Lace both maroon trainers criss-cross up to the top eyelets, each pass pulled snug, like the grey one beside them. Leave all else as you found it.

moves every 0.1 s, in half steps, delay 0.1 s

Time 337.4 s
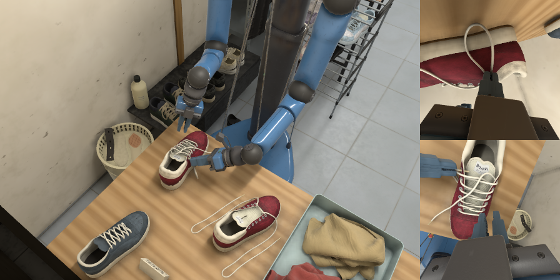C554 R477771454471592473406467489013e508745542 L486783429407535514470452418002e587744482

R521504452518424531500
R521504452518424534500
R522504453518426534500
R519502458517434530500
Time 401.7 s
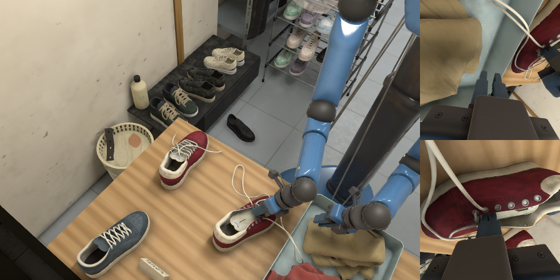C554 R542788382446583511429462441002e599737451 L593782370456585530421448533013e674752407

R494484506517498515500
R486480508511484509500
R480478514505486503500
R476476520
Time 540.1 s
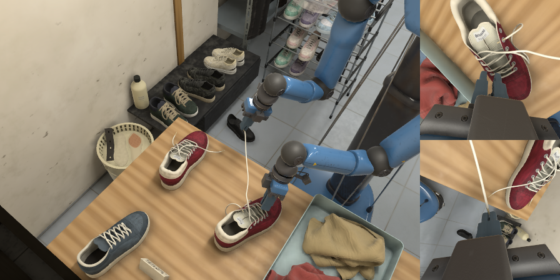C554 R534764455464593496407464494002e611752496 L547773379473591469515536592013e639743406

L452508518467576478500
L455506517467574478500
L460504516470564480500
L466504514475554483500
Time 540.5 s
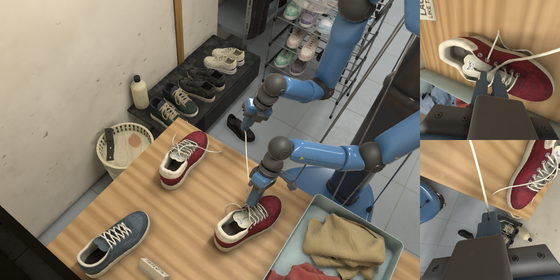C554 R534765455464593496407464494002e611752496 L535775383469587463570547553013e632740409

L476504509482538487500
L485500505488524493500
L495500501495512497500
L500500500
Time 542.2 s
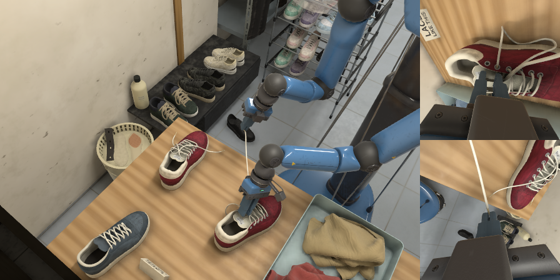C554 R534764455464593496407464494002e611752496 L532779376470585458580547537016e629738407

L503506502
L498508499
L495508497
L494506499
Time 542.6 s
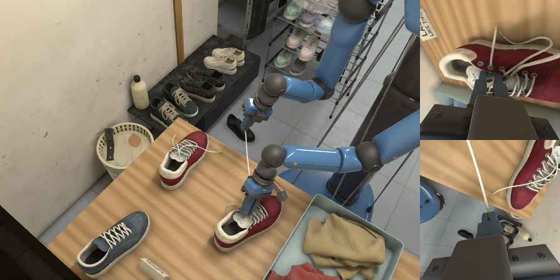C554 R534764455464593496407464494002e611752496 L533781377470585458580547537016e630739407

L496504500500500500484
hold
hold
hold
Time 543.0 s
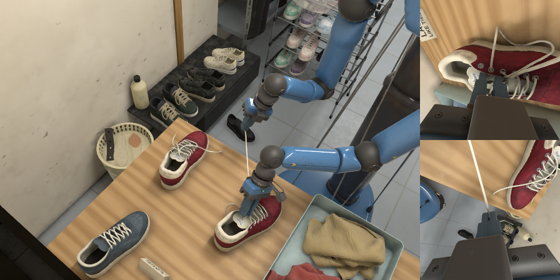C554 R534764455464593496407464494002e611752496 L532782376470585458580547537003e629738407

hold
L499500497
L501500494
L503500490
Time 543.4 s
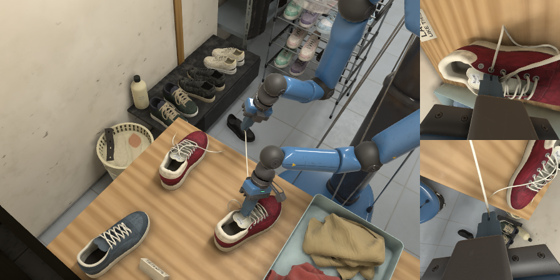C554 R534764455464593496407464494002e611752496 L532782376470585458580547537002e629738407

L503500490
L503498495490494497500
L507494497481488493500
L507492497477488491500
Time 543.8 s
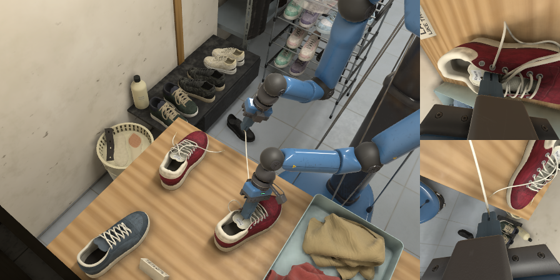C554 R534764455464593496407464494002e611752496 L533782374472585455580547537002e629738407

L508492495480488490500
L507488488488494493500
L506484483495500497500
L511480474498502499500
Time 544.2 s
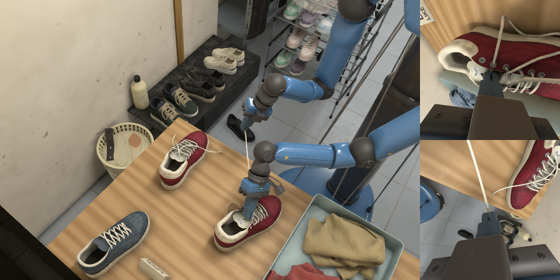C554 R533765455464593496407464494002e611752496 L534780372481579442581547536002e626736409

L517478464
L522482455
L526490453
L526498453
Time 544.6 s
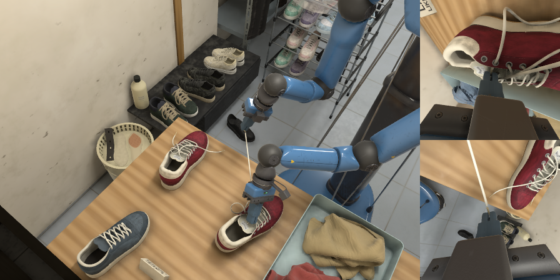C554 R534765455464593496407464494002e611752496 L538776364480579442581547536002e629738406

L520498459
L517500468
L512500477500500500511
L505500489
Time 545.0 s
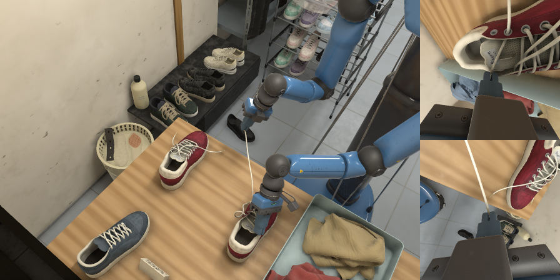C554 R534764455464593496407464494002e611752496 L542776356481579442581547536002e632740403

hold
hold
hold
hold
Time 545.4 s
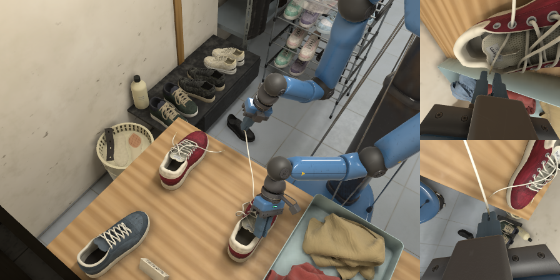C554 R534764455464593496407464494002e611752496 L542776355480579441581547536012e632740403

L501502503502498497500
L495506511512490479500
L489508522523482462500
L485506528526482457500
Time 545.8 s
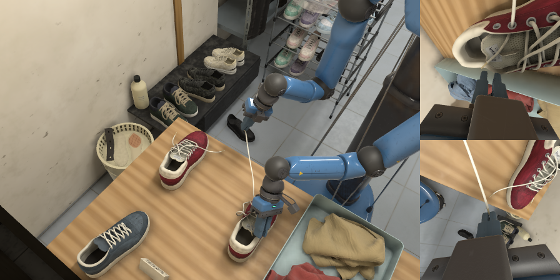C554 R534764455464593496407464494002e611752496 L542777356491583445583536542012e622733401

L486500531516490474500
L490496529505496491500
L495500523
L492500516
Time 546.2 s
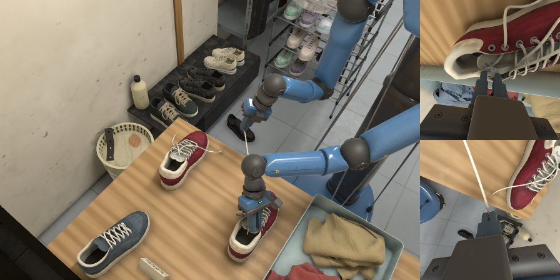C554 R533765455464593496407464494002e611752496 L539778362509588454584518551013e613725401

L494504510
L494504506
hold
L499500502
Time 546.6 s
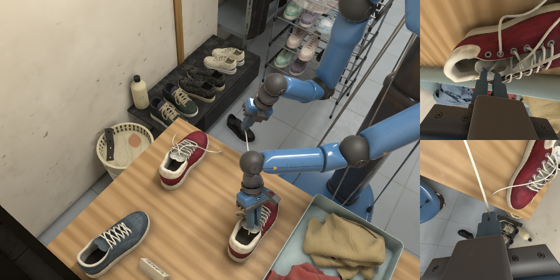C554 R534764455464593496407464494002e611752496 L538778365509588454584518551013e612724402

hold
L502498501
hold
hold
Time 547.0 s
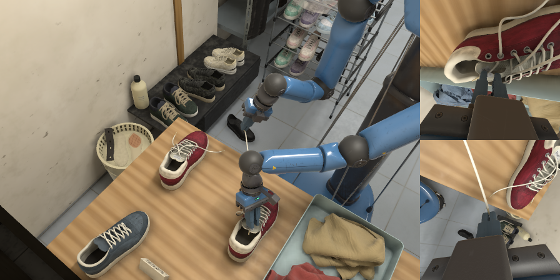C554 R534764455464593496407464494002e611752496 L538778365509588454584518551013e612724402

L502488504
L507472511
L515464498506496509500
L523464470516490519500
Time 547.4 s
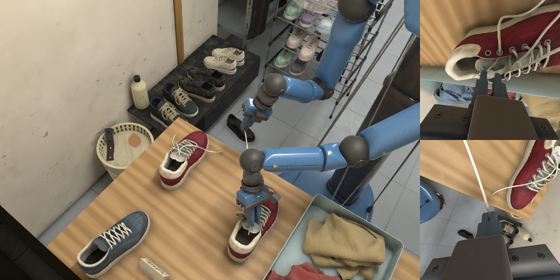C554 R533765455464593496407464494002e611752496 L539775366509588454584518551013e613725403

L526470441525486529500
L524480426526484534500
L521494424523484535500
L514512431520486533500
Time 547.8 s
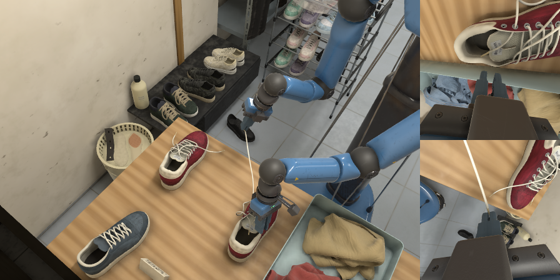C554 R534764455464593496407464494002e611752496 L544768353491595471573526564013e624733393

L506534448512490523500
L497556470505496510500
L492564486
L491562492
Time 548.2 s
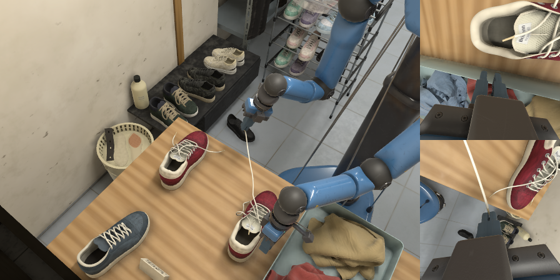C554 R534764455464593496407464494002e611752496 L545776344479595478565530570013e629735389

L487550499
L481532507499500502500
L478516513
L478506513
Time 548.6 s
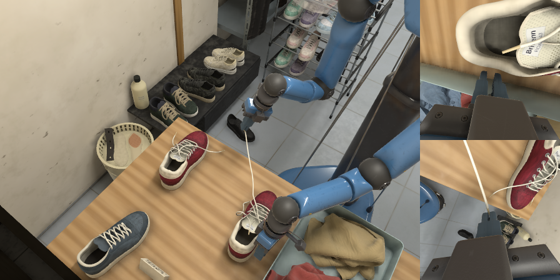C554 R534764455464593496407464494002e611752496 L541787344479595477564531570013e627733389

L477500512
L475498511
L475500511
L474498512
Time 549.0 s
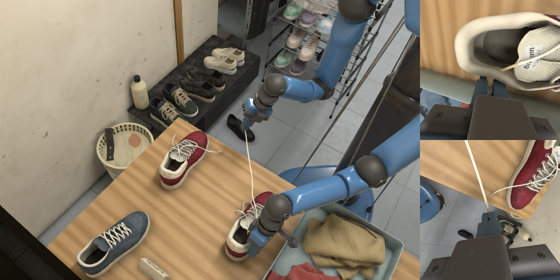C554 R534764455464593496407464494002e611752496 L536788346479595477564531570013e622730389

L475498515
L474500517
L476500516
L478500517
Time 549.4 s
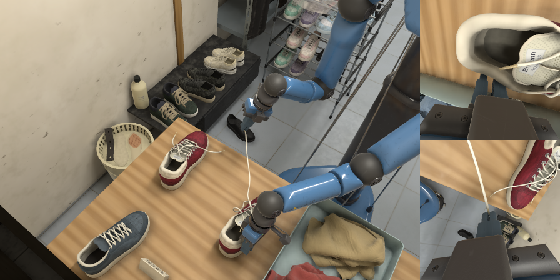C554 R534764455464593496407464494002e611752496 L531788348479595477565531570012e618726389

L482502515
L484502514
L495490504
L512474491
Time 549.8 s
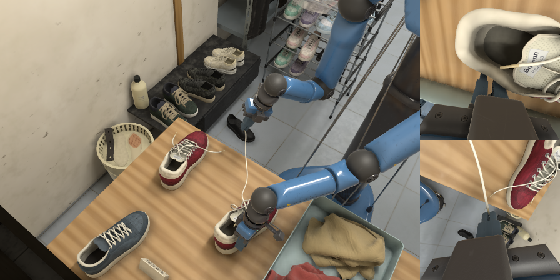C554 R534764455464593496407464494002e611752496 L527787351479595477565531570012e615724390

L522446490
L525416506500500500503
L523414521497508498500
L516428531490520497500
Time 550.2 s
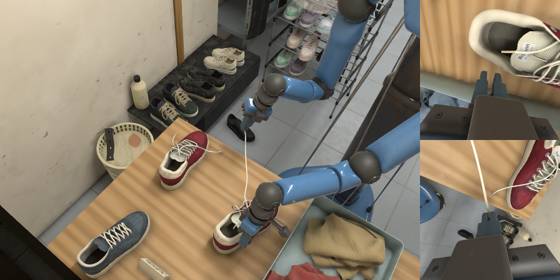C554 R534764455464593496407464494002e611752496 L531774351478595477565531569013e619728391

L510456537486532496500
L506486536481540496500
L503506537477544495500
L502510536477544495500
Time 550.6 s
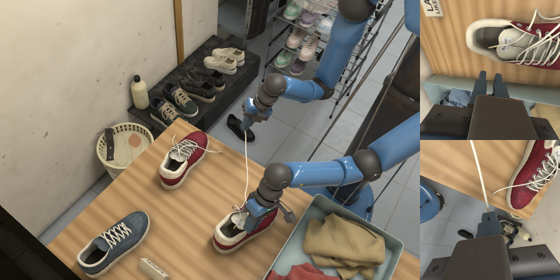C554 R534765455464593496407464494002e611752496 L534766359474593472581536546016e624733397

L502512536478544494500
L501512538476546493500
L501512538475546494500
L499512537475544494500
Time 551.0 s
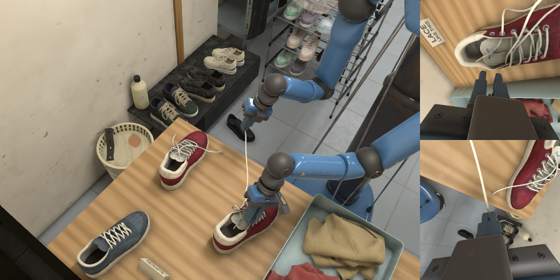C554 R534764455464593496407464494002e611752496 L534769366469589466592537514016e628737401

L499514537476542493500
L501512538476540493500
L499510532478534494500
L500508523484524495500
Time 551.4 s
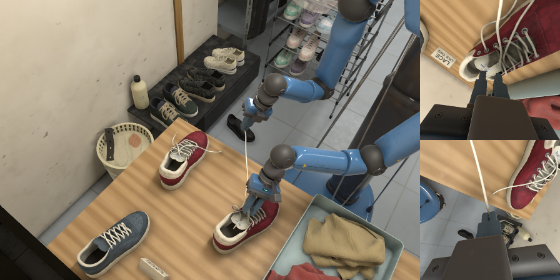C554 R534764455464593496407464494002e611752496 L534772375461583461591530473016e635741406

L500504512492514498500
hold
hold
L499500497497502501500
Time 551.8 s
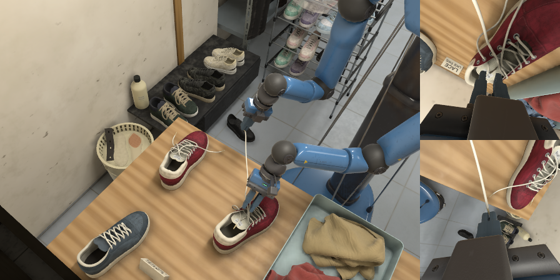C554 R534764455464593496407464494002e611752496 L534773377459582460589527463016e636742407

L489500484488510500500
L478504468478518498500
L476504462473522498500
L479504469476520497500
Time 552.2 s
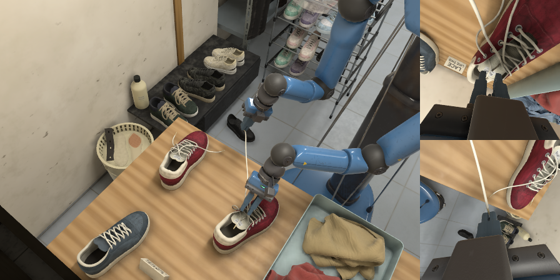C554 R534764455464593496407464494002e611752496 L530773373455577455585521452016e635741406

L488502481487512499500
hold
hold
hold
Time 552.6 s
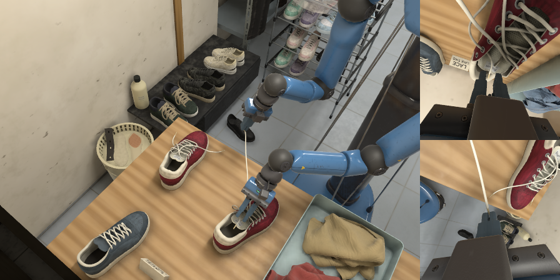C554 R534765455464593496407464494002e611752496 L528774369452574452581516444016e635741406

hold
L495510497492498505500
L490520494488498509500
L491522495491498506500
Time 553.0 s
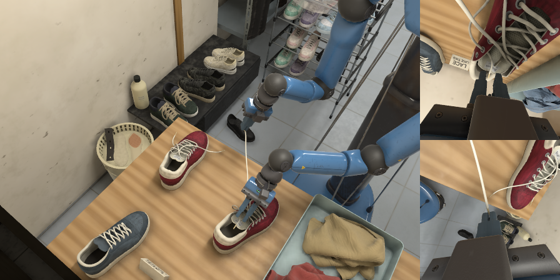C554 R534764455464593496407464494002e611752496 L528775369452572450581516444016e635741406

L494518494
L494512494
L495508497
L498504499
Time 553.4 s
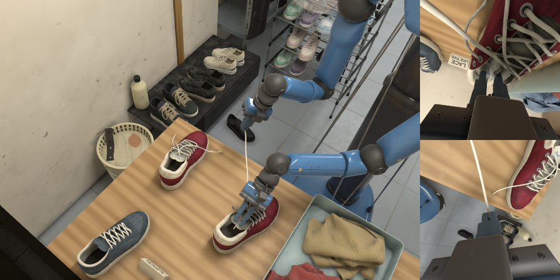C554 R534764455464593496407464494002e611752496 L526779368450569447581517444016e635741406

hold
L500500500500500500484
hold
hold
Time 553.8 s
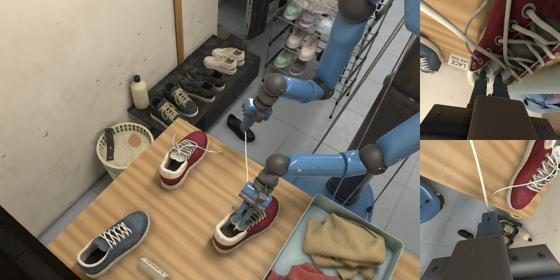C554 R534764455464593496407464494002e611752496 L526780367450569447581516444016e634741406

L500498500
hold
hold
L502498501
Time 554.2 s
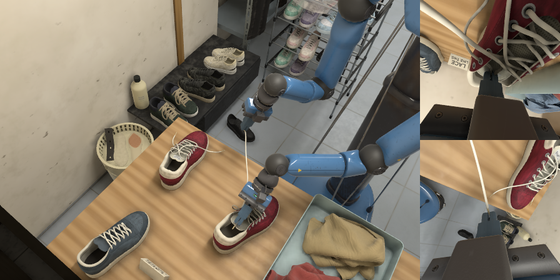C554 R534764455464593496407464494002e611752496 L526779367450569447581516444001e634741406

L503492502
L507486504
L513480506
L516476505
